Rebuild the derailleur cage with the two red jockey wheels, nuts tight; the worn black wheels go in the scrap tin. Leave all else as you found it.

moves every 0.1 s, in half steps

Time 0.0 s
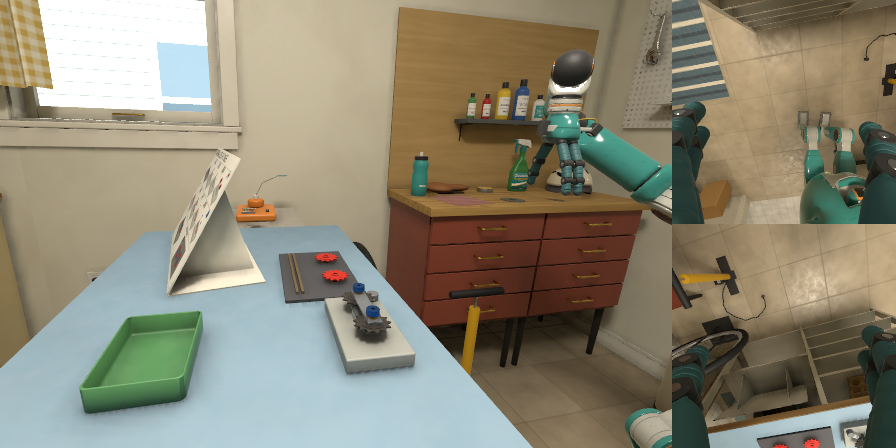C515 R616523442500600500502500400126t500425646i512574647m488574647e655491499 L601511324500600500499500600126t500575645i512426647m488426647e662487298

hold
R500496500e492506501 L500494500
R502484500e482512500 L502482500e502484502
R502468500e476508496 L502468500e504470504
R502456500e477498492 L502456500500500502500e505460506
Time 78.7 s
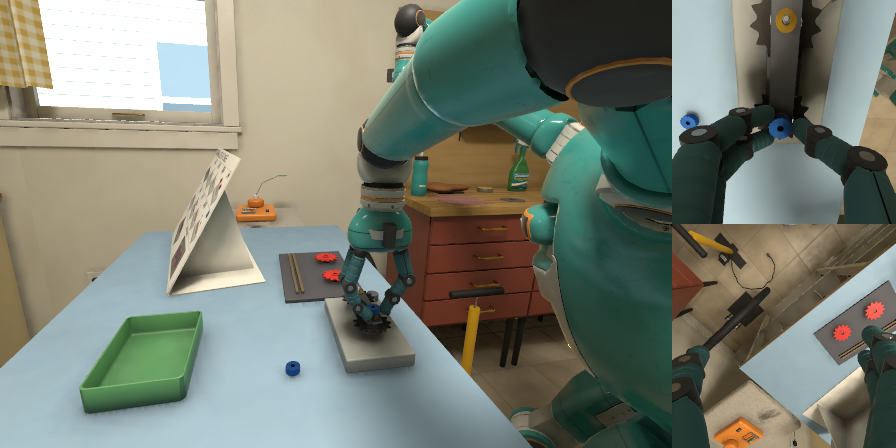C515 R538493479500600500459500409126t500425646i512574647m488574647e595470512 L512561365501600500598499520013t500515646i512484647m488485647e528484294

Lt500499500i500500499m500502500
L500500500500496500500t500495498i500504499m500503499
L500500500500472500500t500490495i500507497m500507497
L500500502500444500500t500486493i500511496m500510496
L498500502500416500500t500487494
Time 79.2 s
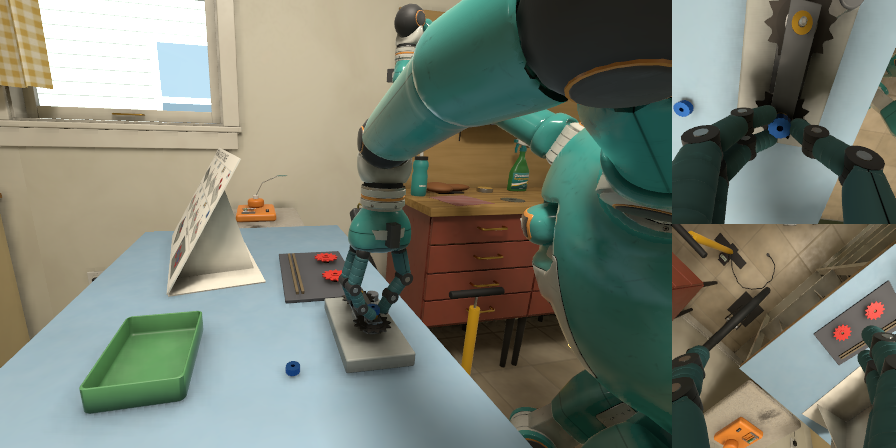C515 R538493479500600500459500409126t500425646i512574647m488574647e595470512 L512561365501600500591500541009t500513645i512486646m488487646e528484294

L498498502500394500500e500494502
L496498502502384500500
L496498500502382500500
L496498500500382500500
L496498500500380500500e500490504
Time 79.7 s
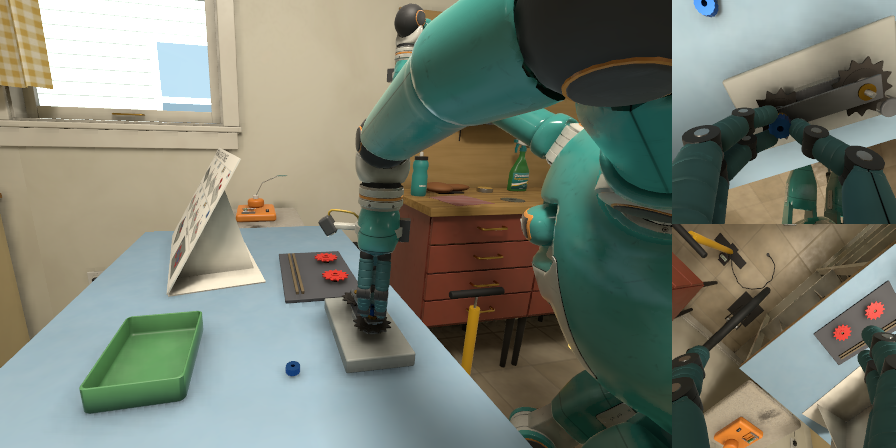C515 R538493479500600500459500409126t500425646i512574647m488574647e595470512 L511561365501600500509500600008t500513645i512487646m488488646e528484295

L498498498500380500500
L498498498500382500500
L498500498500382500500
L498498496500382500500
L500498496502382500500
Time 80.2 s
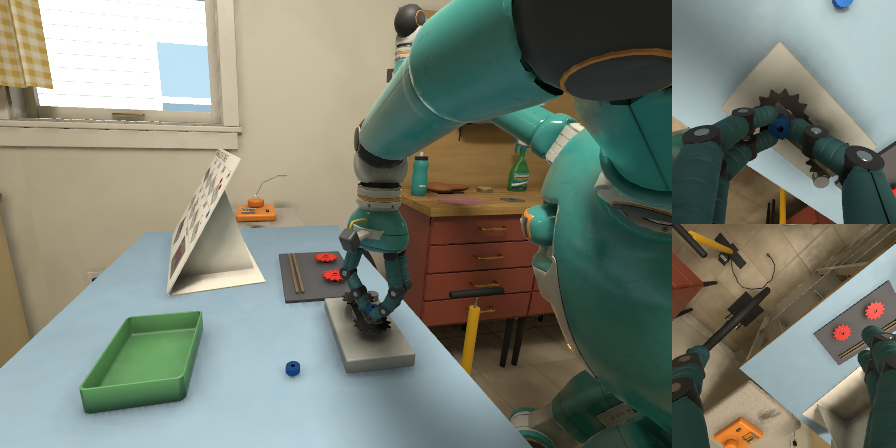C515 R538493479500600500459500409126t500425646i512574647m488574647e595470512 L510561365500600500414500550008t500513645i512487646m488488646e528483295

L500498496502382500500e506492497
L500498496500382500500
L502498496500382500500
L502498496500382500500
L502498498502382500500
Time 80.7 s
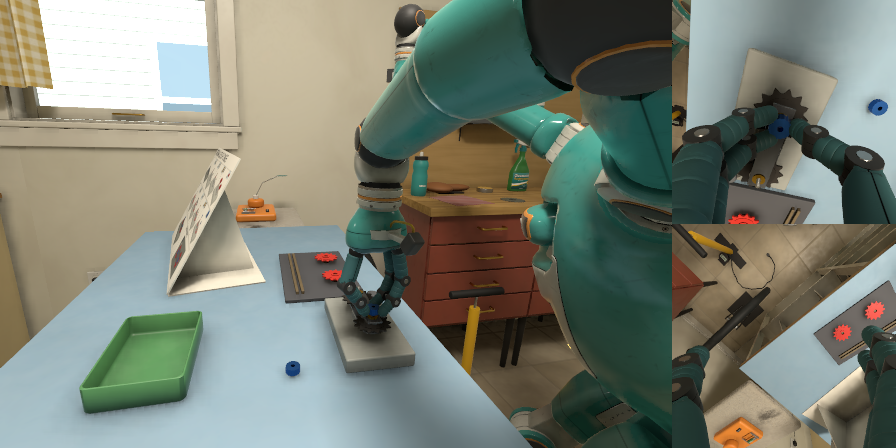C515 R538493479500600500459500409126t500425646i512574647m488574647e595470512 L510561364500600500417500445008t500512645i512487646m488488646e528483294

L504498498502382500500e502496502
L504500498502390500500
L502498500500430500500
L500496500
L500496500500496500500
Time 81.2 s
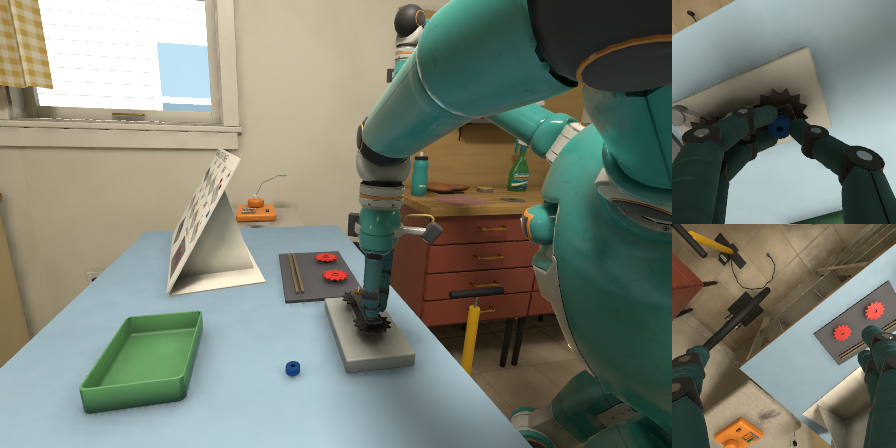C515 R538494479500600500459500409126t500425646i512574647m488574647e595470512 L511560364499600499477499403008t500512645i512486646m488488646e529482294

L500498500
hold
hold
L500490500
L496478498500504500500
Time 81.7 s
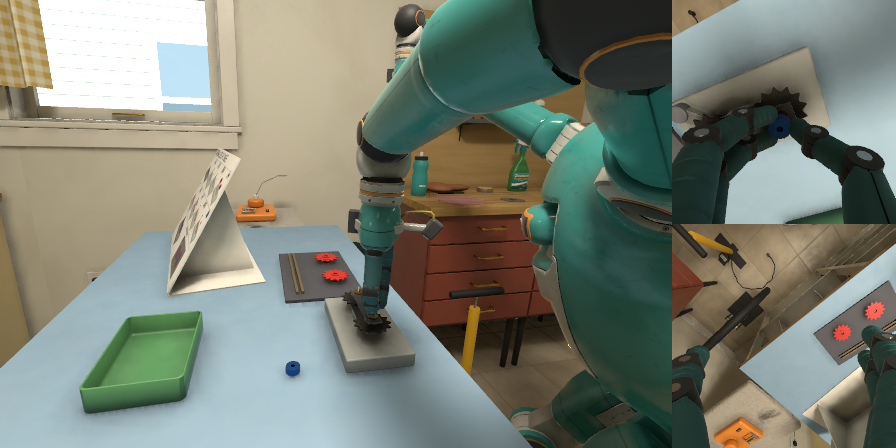C515 R538493479500600500459500409126t500425646i512574647m488574647e595470512 L511558364499600500477500403008t500512645i512486646m488488646e529482294

L473474490500514500500
L446478481500528498500
L421484471500544498500
L404492467498554500500
L400500465498556502500
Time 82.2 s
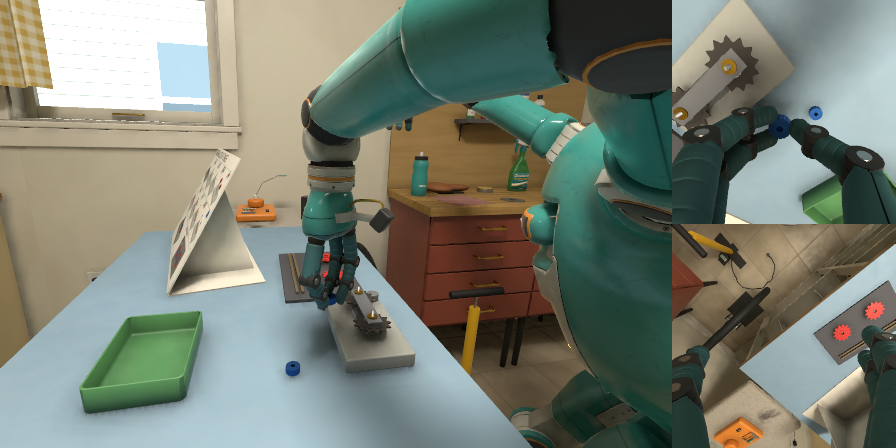C515 R538493479500600500459500409126t500425646i512574647m488574647e595470512 L492554357500600500444500417008t500512645i512486646m488488646e529483293

L400504465500558502500
L404518467500558500500e478504524
L411536468498558500500e473506531
L425558475498560502500e473516529
L448574481500558502500e474524525
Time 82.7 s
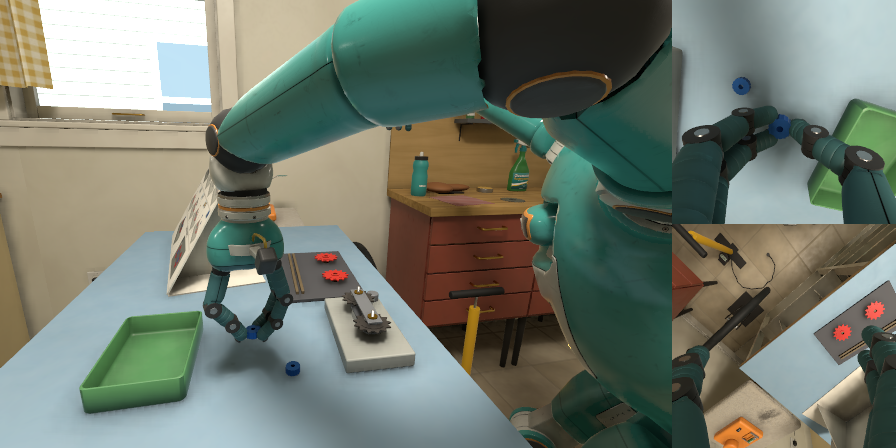C515 R538494479500600500459500409126t500425646i512574647m488574647e595470512 L468564349501600500409501458008t500512645i512486646m488488646e523485300

L471570489500548502500
L488556497500536502500
L496538500500520502500
L500524500
L502512500
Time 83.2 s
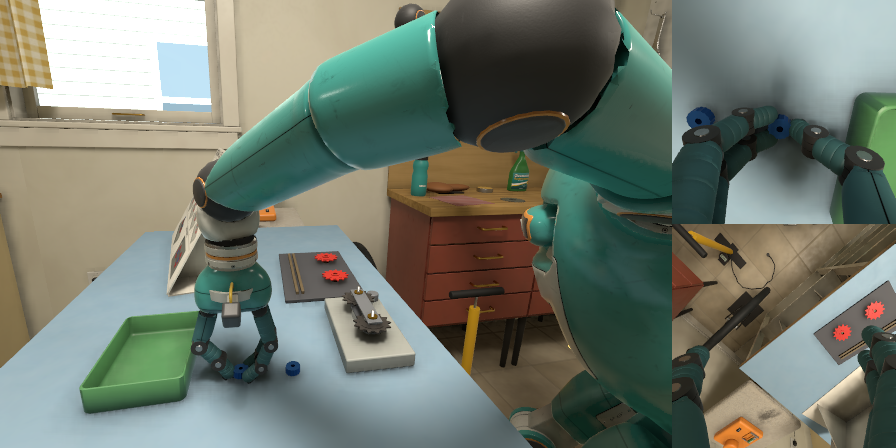C515 R538493479500600500459500409126t500425646i512574647m488574647e595470512 L466575347500600500402500480008t500512645i512486646m488488646e519490303

hold
hold
Lt500491497i500507498m500507498
Lt500497499i500502499m500502499
Lt500501500i500499500m500499500
Lt500502500i500498500m500498500
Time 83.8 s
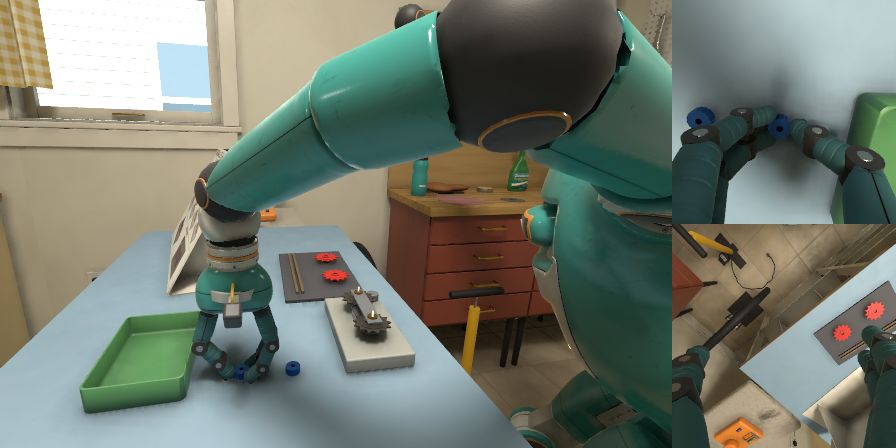C515 R538493479500600500459500409126t500425646i512574647m488574647e595470512 L466575348500600500402500480010t500513645i512485646m488486646e519490303

Lt500503500i500497500m500497500
L500496500t500504500i500496500m500496500
L500474500t500509500i500492500m500492500
L498446500i500494500
L500434500i500497500
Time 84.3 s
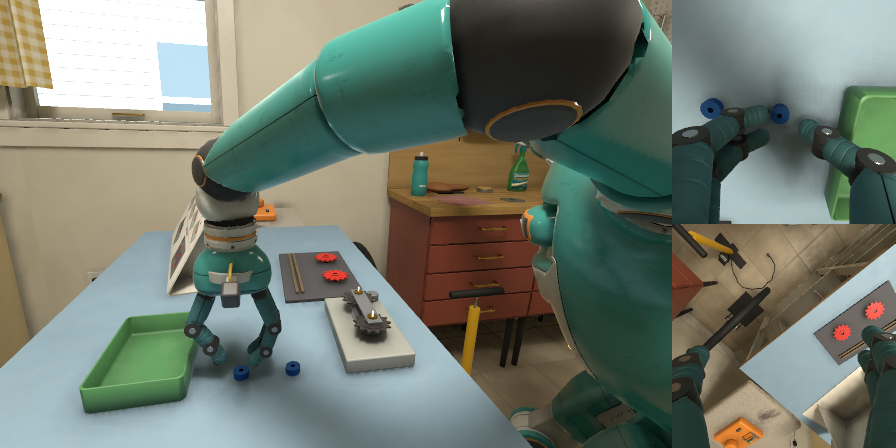C515 R538493479500600500459500409126t500425646i512574647m488574647e595470512 L465568348500600500402500480026t500522645i512478646m488479646e520488302

L500438500
L500462500
L500488500
hold
L500500500
Lt500500501i500500501m500500501
Lt500507503i500493503m500493503
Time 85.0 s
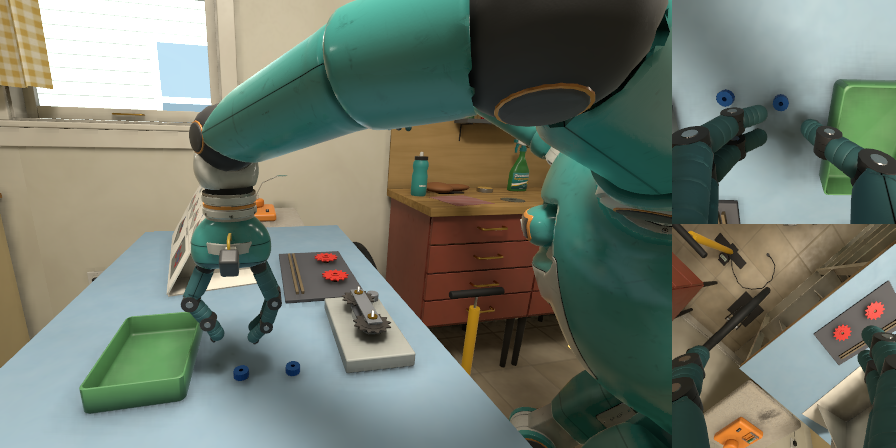C515 R538493479500600500459500409126t500425646i512574647m488574647e595470512 L466561348500600500402500480029t500524646i512478647m488477647e522486301

Lt500523505i500476505m500476505
Lt500538503i500464502m500464502
Lt500543498i500457498m500457498
Lt500530496i500468496m500468496
Lt500517495i500482496m500482496
